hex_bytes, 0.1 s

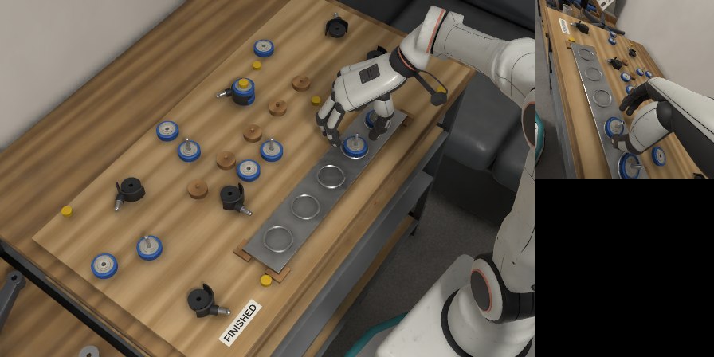R 180 1114 904, 0 100 0, -100 0 -8, 60, tips 21 26 177, 34 107 178, 9 107 178, -14 58 91, -31 56 81. Base. Camera 1190, 0 82 58, 100 1 0

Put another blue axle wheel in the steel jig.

7F48D974B7FF7FC83A8F28008008008008008008008008008018018107FC800811800800800
